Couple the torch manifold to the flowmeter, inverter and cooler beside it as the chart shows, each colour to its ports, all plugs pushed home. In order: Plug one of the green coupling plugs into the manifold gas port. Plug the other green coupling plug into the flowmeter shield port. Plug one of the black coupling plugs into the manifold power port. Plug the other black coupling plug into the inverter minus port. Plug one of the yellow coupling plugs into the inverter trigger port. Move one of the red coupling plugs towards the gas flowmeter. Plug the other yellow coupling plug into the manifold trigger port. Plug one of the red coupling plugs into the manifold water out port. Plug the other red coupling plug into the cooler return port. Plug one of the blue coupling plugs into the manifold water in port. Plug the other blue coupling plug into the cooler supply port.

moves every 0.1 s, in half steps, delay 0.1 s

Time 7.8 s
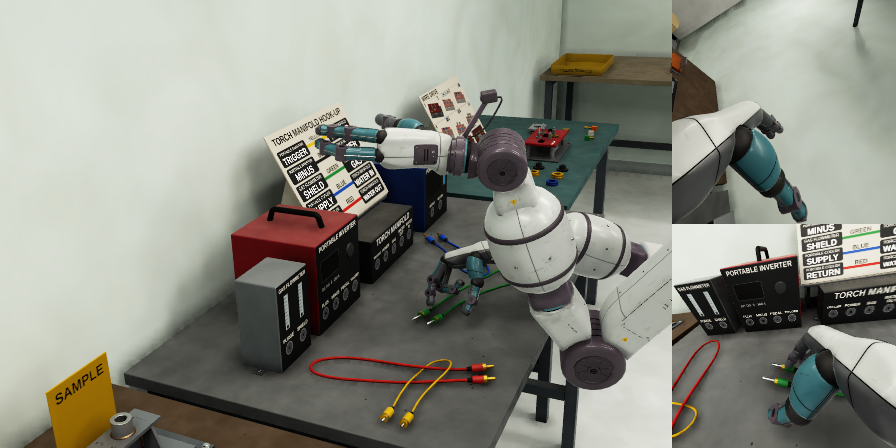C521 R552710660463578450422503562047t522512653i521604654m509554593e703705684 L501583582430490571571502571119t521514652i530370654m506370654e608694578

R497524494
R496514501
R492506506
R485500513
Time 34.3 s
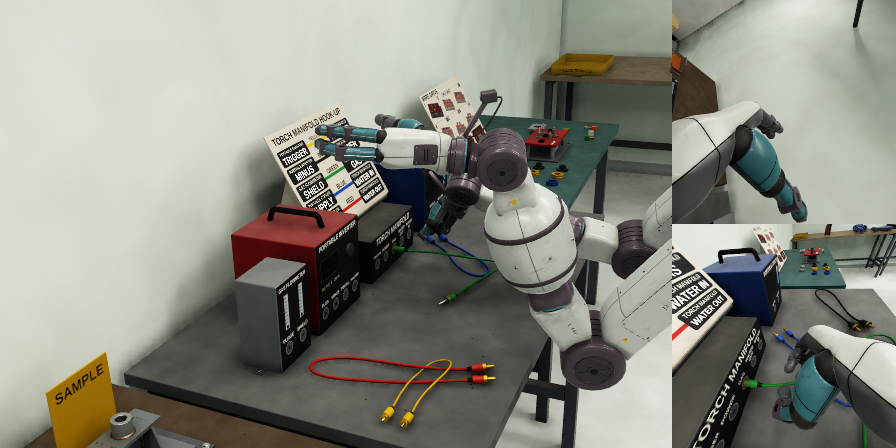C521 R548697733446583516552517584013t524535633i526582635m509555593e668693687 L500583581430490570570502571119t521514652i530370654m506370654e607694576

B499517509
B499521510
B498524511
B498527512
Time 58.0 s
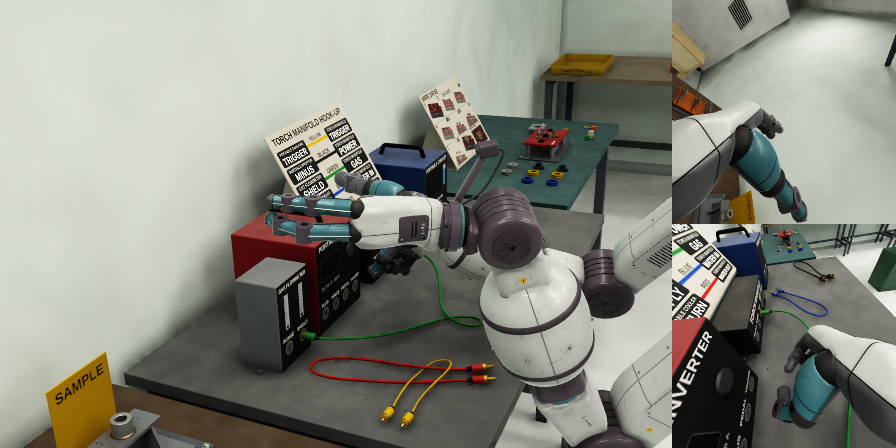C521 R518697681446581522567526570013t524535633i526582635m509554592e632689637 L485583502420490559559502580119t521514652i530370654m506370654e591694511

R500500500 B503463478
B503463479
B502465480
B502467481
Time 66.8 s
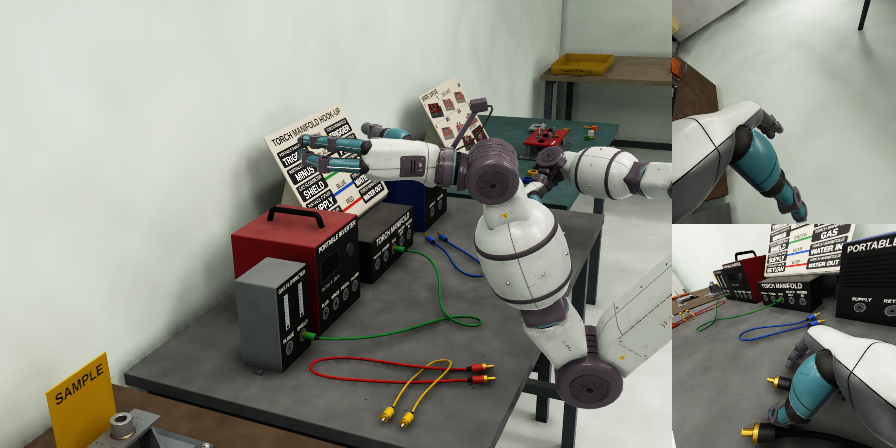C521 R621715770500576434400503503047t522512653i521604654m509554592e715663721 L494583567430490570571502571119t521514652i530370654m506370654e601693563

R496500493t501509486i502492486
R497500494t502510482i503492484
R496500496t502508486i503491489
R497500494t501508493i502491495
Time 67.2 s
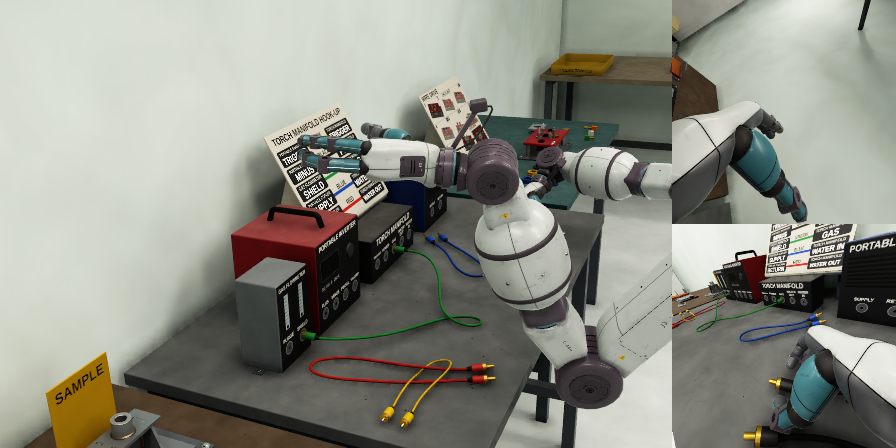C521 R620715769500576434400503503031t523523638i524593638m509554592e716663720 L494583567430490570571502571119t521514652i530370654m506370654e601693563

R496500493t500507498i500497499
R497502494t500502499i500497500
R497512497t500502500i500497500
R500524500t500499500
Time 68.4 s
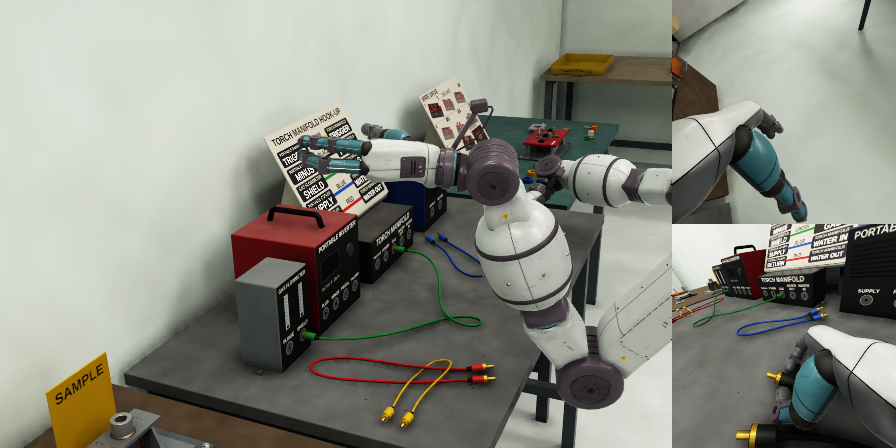C521 R620721768500576435400502503016t525532633i526583635m508554591e713665719 L494583566430490570571502571119t521514652i530370654m506370654e601694563

hold
Rt499502500i499500501
R503508497t499505500i500496501m500501502
R506504497
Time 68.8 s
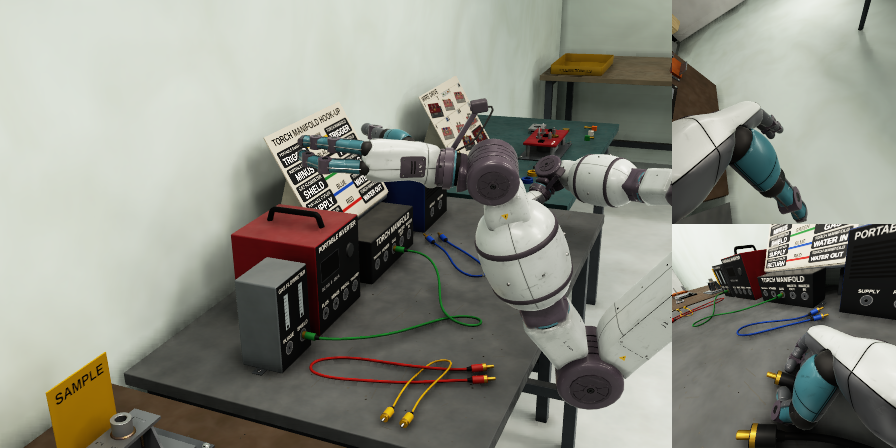C521 R620721768500576435400502503015t524533633i526583635m508554592e713665719 L494583566430490570571502571119t521514652i530370654m506370654e601694563

Rt500499500i500495500
Ri500495500m500500501
Ri501495500
R501504499i501495500
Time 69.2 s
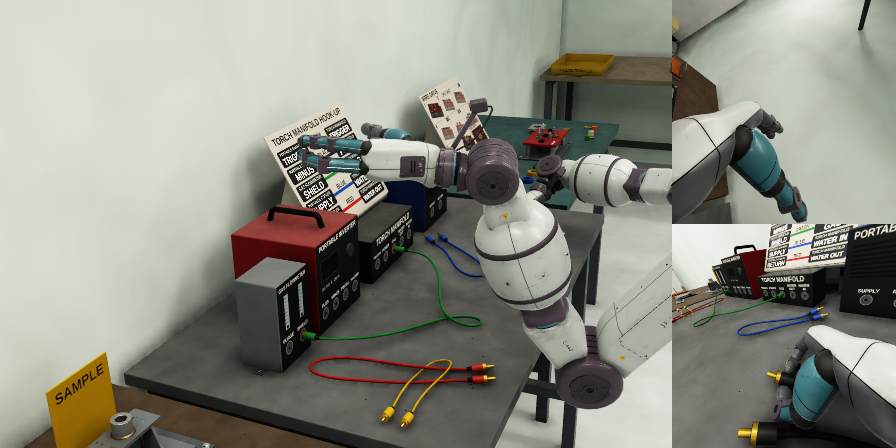C521 R620721768500576435400503503012t524533633i526577636m508555592e714665719 L494583567430490570571502571119t521514652i530370654m506370654e601694563

Ri501495500
Ri500495500
Ri500498500
Rt501505499i501496498m501500500
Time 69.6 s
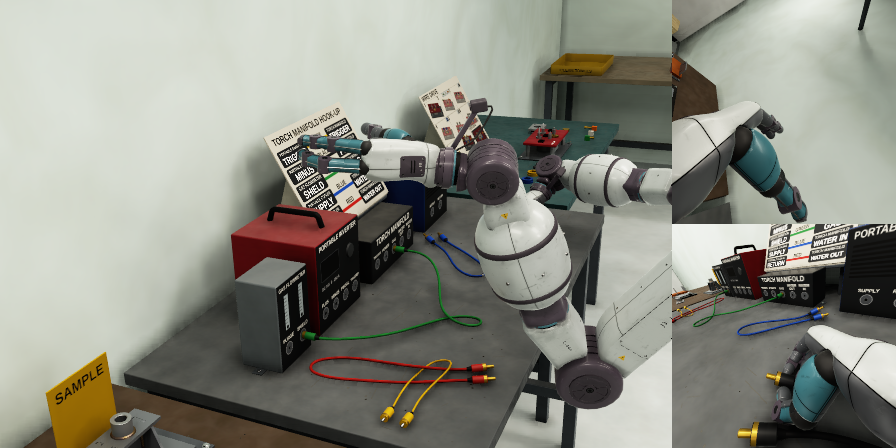C521 R620721768500576435400503503010t524533633i527572636m508555592e714665719 L494583567430490570571502571119t521514652i530370654m506370654e601693563

Rt501510497i502492495m500500496
Rt501513496i502489494
R501500499t501513495i502488494m500500496
R500496500m500500496
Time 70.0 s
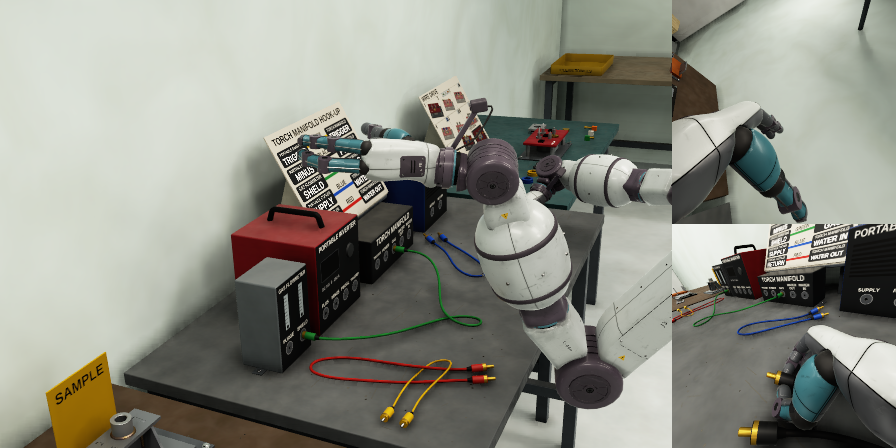C521 R620721768500576435400503503007t525536633i527572635m508555589e714665719 L494583567430490570571502571119t521514652i530370654m506370654e601693563

R500488500
R500478500i502487494m500500496
R501464499
R501450499m500500496
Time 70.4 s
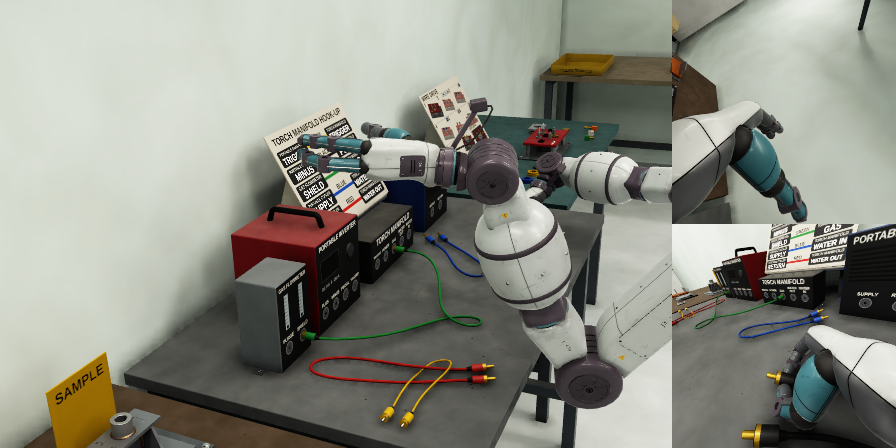C521 R620716768500576435400503503006t524537633i527572636m508555584e716664719 L494583567430490570571502571119t521514652i530370654m506370654e601693563

R500442500
R500446500m500500496
R500468500
R500490500
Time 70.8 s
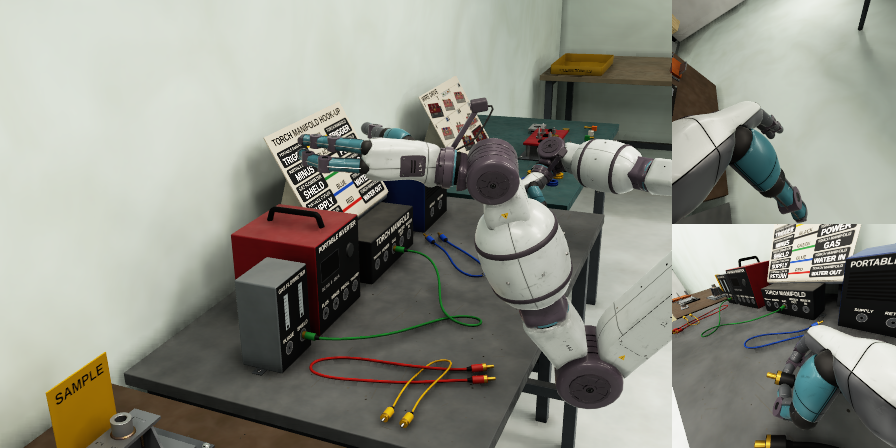C521 R620706768500576435400503503006t524537633i527572636m508555580e719662721 L494583567430490570571502571119t521514652i530370654m506370654e601693563

hold
R500500500499498501500
hold
R500500500
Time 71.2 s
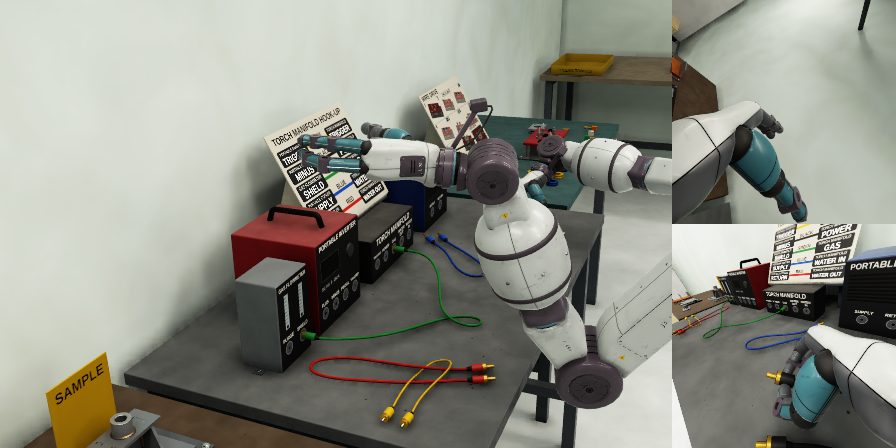C521 R620705768500575434400502502006t524537633i527572636m508555579e719662721 L494583567430490570571502571119t521514652i530370654m506370654e601693563

R499500499500502500500t501514494i503485492
R490496493500506500500t502517493i504483490
R481492485503512500500i504482490e527504495
R473488476504522501500m500501499
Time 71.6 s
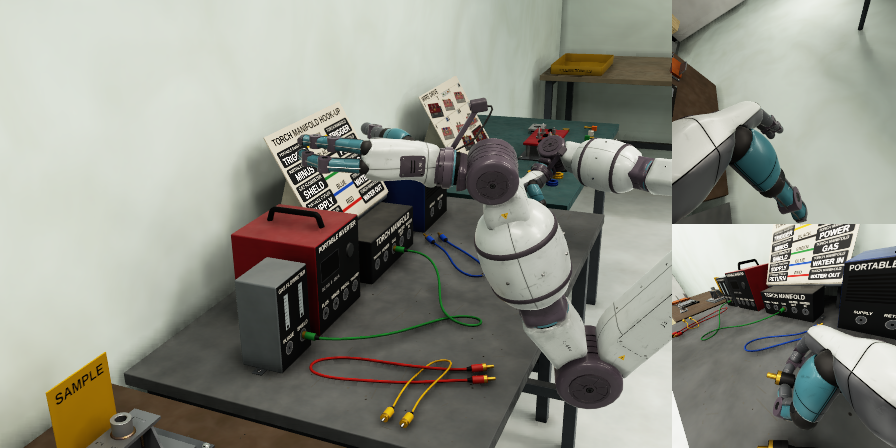C521 R619705767498575434400502505006t524537633i527572636m508555579e719662721 L494583567430490570571502571119t521514652i530370654m506370654e601693563

R470488471504530501500
R468488467506536503500
R468488464506538503500
R468490461504536504500
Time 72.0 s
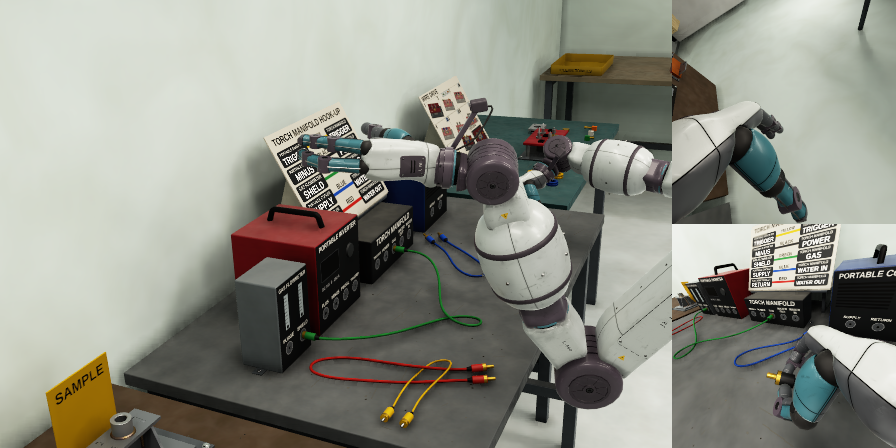C521 R611702761484578440404501528006t524537633i527572636m508556578e730665717 L494583567430490571571502571119t521514652i530370654m506370654e601694563

R465490461504536504500
R465492458506536503500
R465492458507536501500
R465492455507536501500
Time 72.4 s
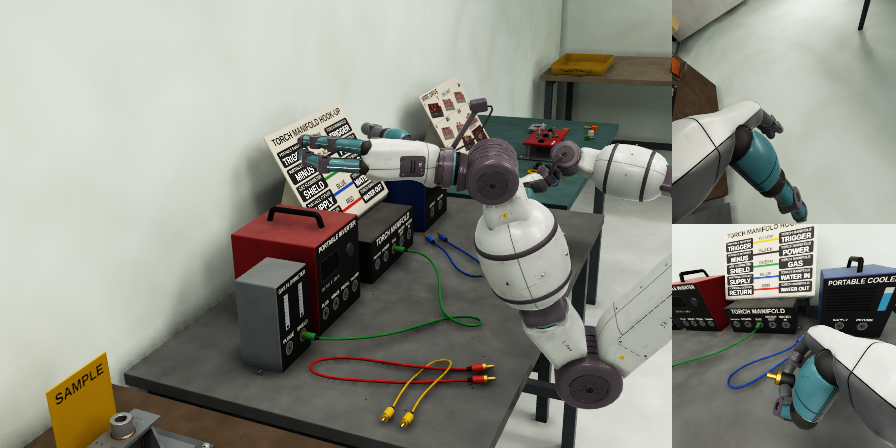C521 R603701753468580449415499552006t524537633i527572636m508556578e741668712 L494583567430490571571502571119t521514652i530370654m506370654e601694563

R464494454507536501500
R464496454507536501500
R462496455506536500500
R462498455506536500500
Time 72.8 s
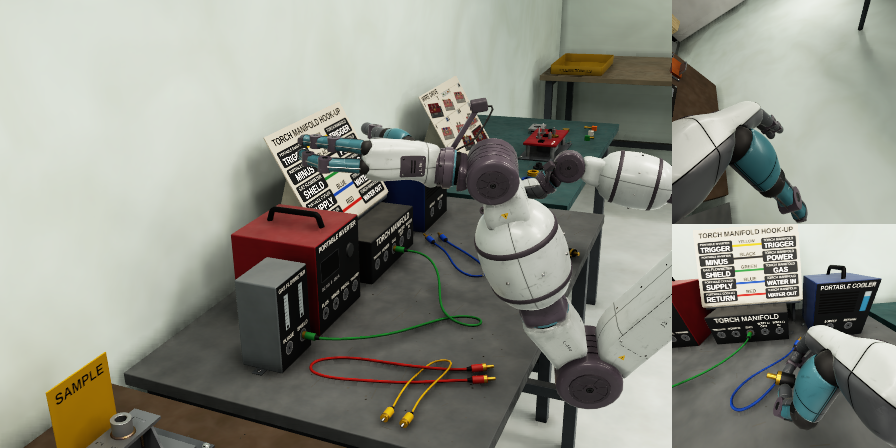C521 R595699745456582463431496572006t524537633i527572636m508556578e745671707 L494583567430490570571502571119t521514652i530370654m506370654e601694563

R461500457507536498500
R460500458507536498500
R458500460507538498500
R458502460506538497500
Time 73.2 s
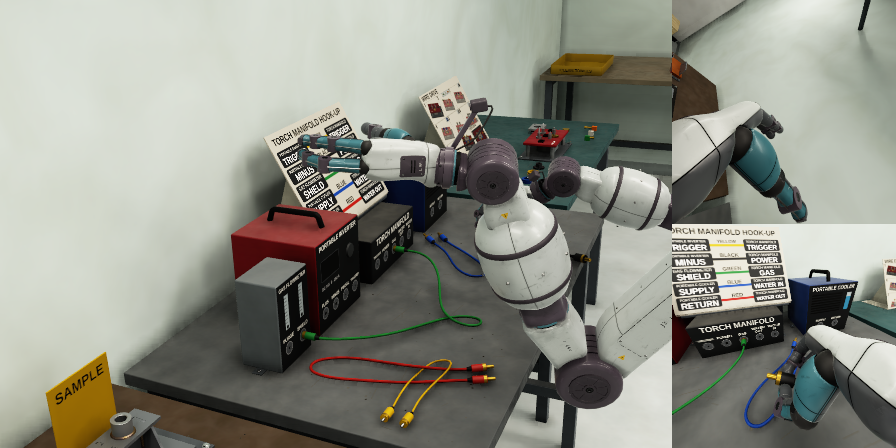C521 R586699736449584479453493588006t523537633i527572636m508556578e736685696 L494583567430490570571502571119t521514652i530370654m506370654e601694563

R458504463506536494500
R457504464506536494500
R455506465507536496500e411542442
R454506467506538494500e408534445
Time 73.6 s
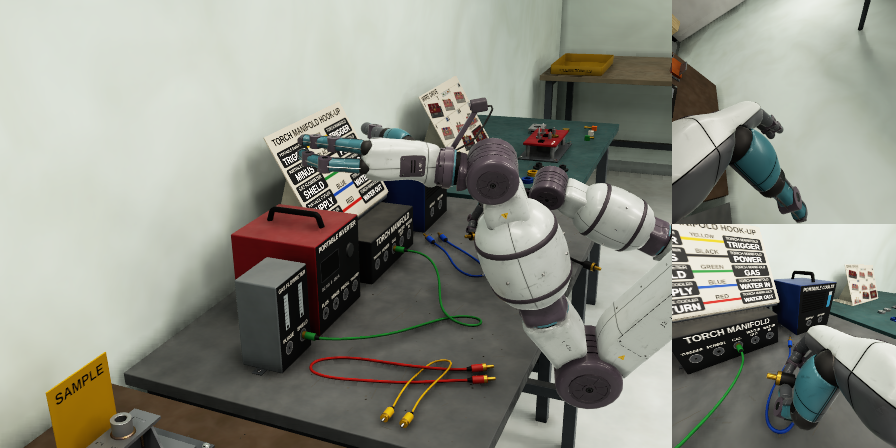C521 R578700729448585496477491597006t523537633i527572636m508556578e720698682 L494583567430490570571502571119t521514652i530370654m506370654e601693563

R454506470506538494500
R454508473506536494500
R454514475504536493500
R450512480504538493500
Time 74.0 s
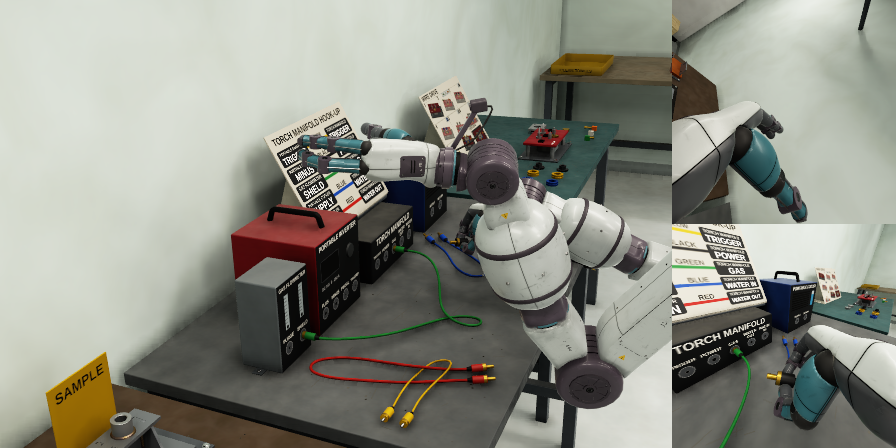C521 R568702724452587512503488599006t523537633i527572636m508556578e701704671 L494583567430490570571502571119t521514652i530370654m506370654e601693563

R450512483504538493500e399498464
R447516485503536491500e405486486
R449518490501536493500e408474500
R448514497501536493500e404470493
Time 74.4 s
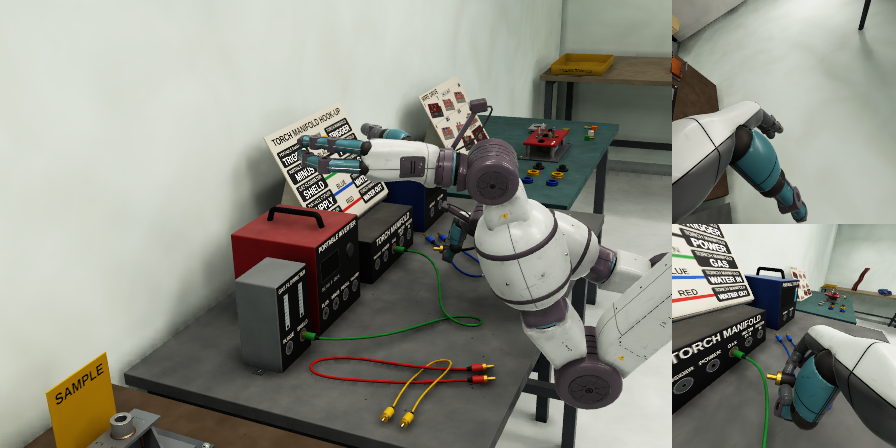C521 R558705721461588526529486595006t523537633i527572636m508556578e680704664 L494583567430490570571502571119t521514652i530370654m506370654e601694563

R446516501501536493500e402470481
R442522505501528493500
R439522511501518496500
R449520515
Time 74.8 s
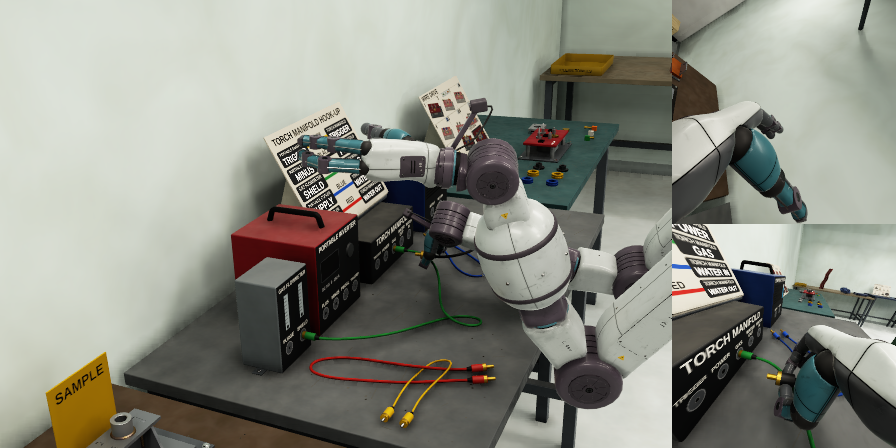C521 R546709723471589534549483585006t523537633i527572636m508556578e660698661 L494583567430490570571502571119t521514652i530370654m506370654e601694563

R464516515
R482508510500500500500
hold
hold
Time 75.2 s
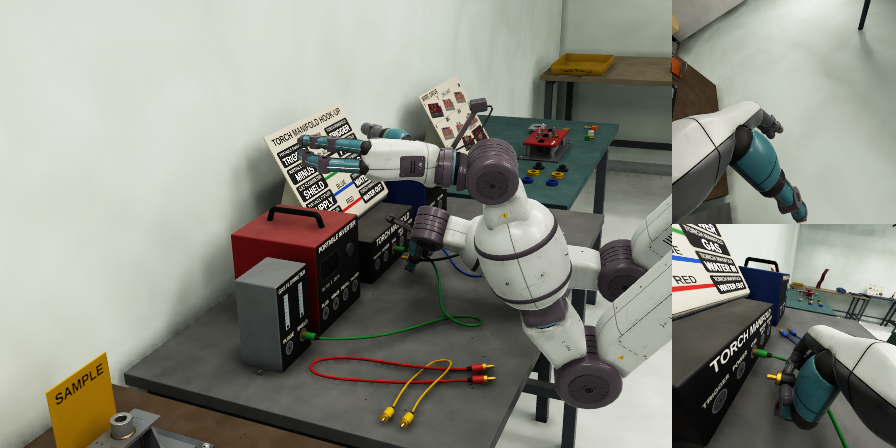C521 R540712725473590535551483584006t523537633i527572636m508556578e651693660 L494583567430490570571502571119t521514652i530370654m506370654e601694563

hold
hold
R500500500500502500500
hold
hold
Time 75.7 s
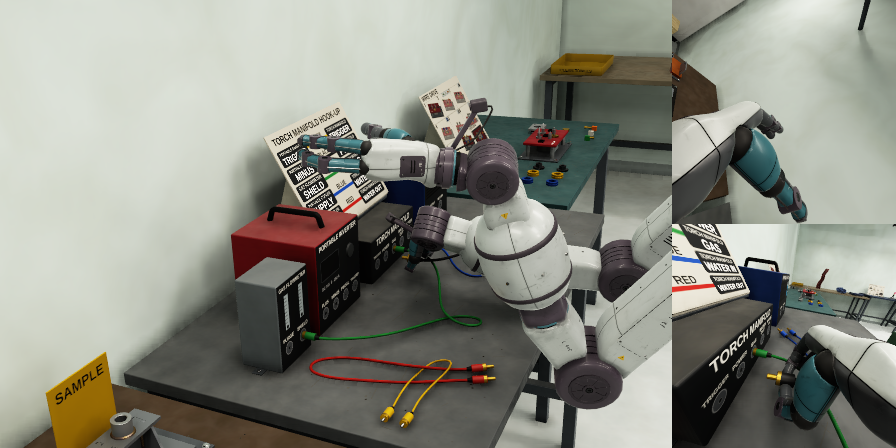C521 R540712725473590535551483584006t523537633i527572636m508556578e651693660 L494583567430490570571502571119t521514652i530370654m506370654e601694563

hold
R490502504499502499500t505517493
R480502512499504499500
R472502515499508499500
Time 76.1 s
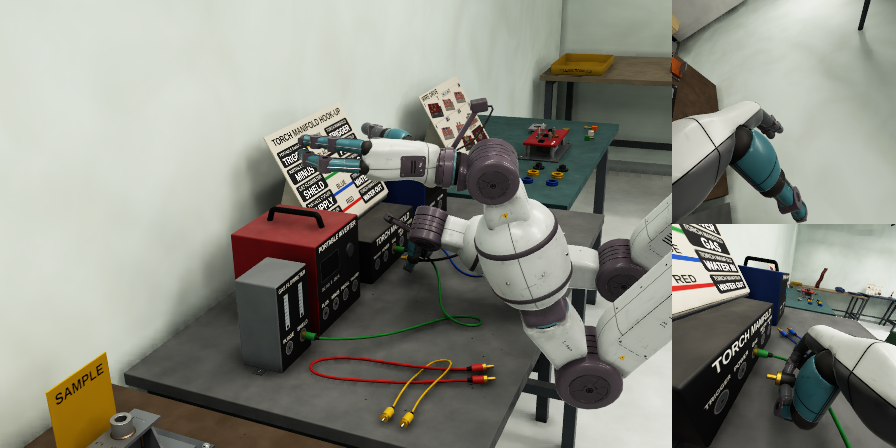C521 R538712726474590535552483583006t524537633i527572636m508556578e648692660 L494583567430490570571502571119t521514652i530370654m506370654e601694563

R472504515499508496500
R475502512499506496500
R482500510499504499500
R489500506
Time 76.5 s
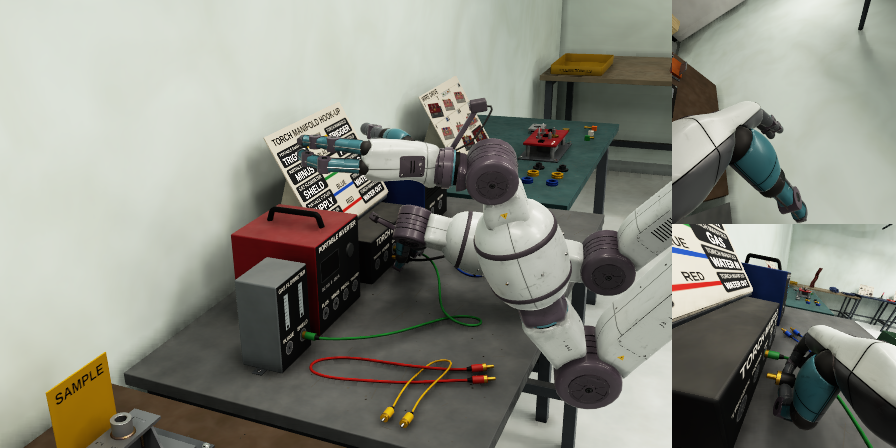C521 R533713729477591535556483581006t524537633i527572636m508556578e641687660 L494583567430490570571502571119t521514652i530370654m506370654e601694563

hold
hold
hold
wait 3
R494498503
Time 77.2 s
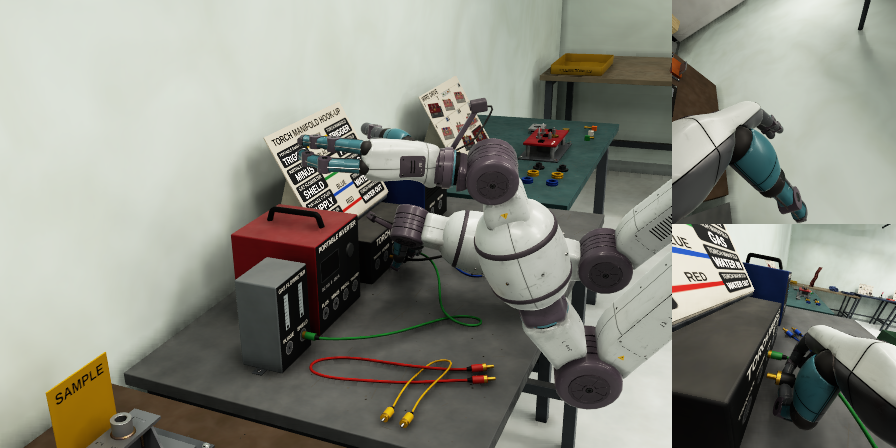C521 R532713729477591535556483581006t524537633i527572636m508556578e640686660 L494583567430490570571502571119t521514652i530370654m506370654e601694563

R487498504
R485498507
R486500506
R492500503
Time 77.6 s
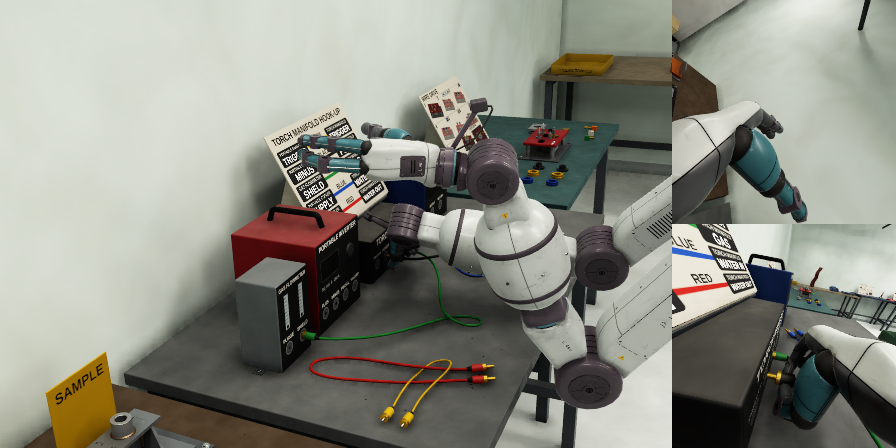C521 R529713731477591535556483581006t524537633i527572636m508556578e638684660 L494583567430490570571502571119t521514652i530370654m506370654e601694563

hold
hold
hold
R496500504500502500500
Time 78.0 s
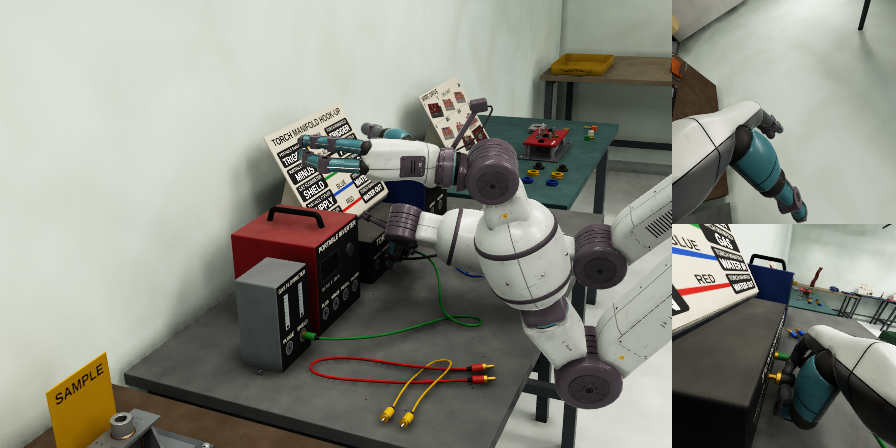C521 R529713731477591535556483581006t524537633i527572636m508556578e637683660 L494583567430490570571502571119t521514652i530370654m506370654e601694563

R492500506
R487498507500502500500
R485498507e486484509
R485498507
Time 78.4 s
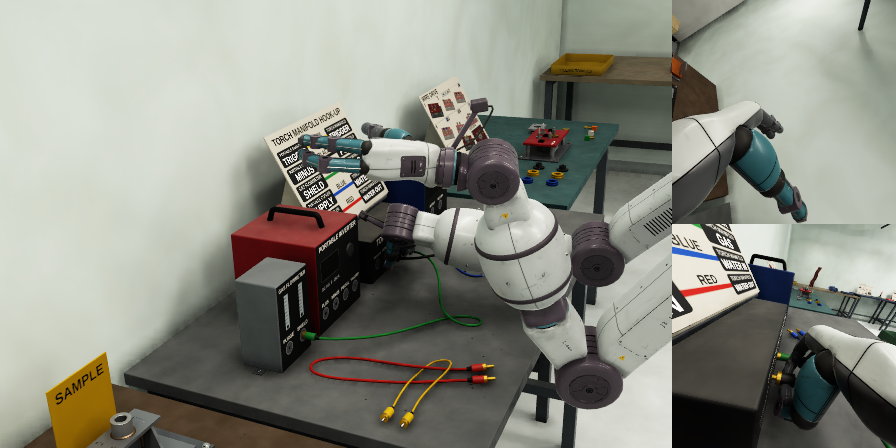C521 R527713732477591535557483581006t523537632i527572636m508556578e635682660 L494583567430490570571502571119t521514652i530370654m506370654e601694563

R486500509
R483498509
R480500509500502500500
hold
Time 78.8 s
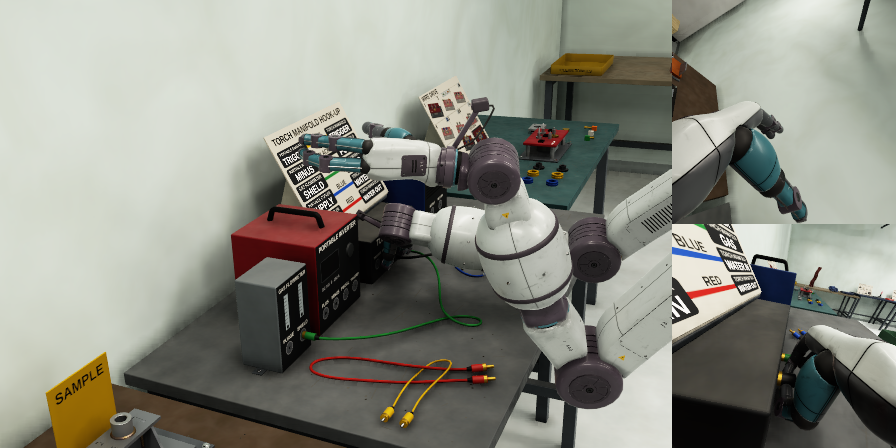C521 R525713733477591535557483580006t522538632i527572636m508556578e633679661 L494583566430490570571502571119t521514652i530370654m506370654e601694563

Rt504516494
R487498507
hold
R489500506t504512496i503486493
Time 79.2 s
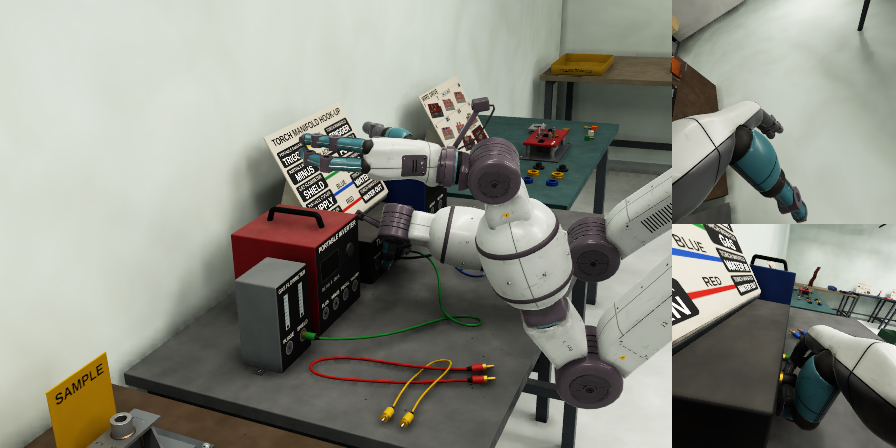C521 R525713733477591536558483580006t520538632i527572636m508556578e632679661 L494583566430490570571502571119t521514652i530370654m506370654e601694563

R497500503t502504499i501495498
R504500499t501500500i500499500
Rt500499500i499500500
R503502500t500499499i500500499
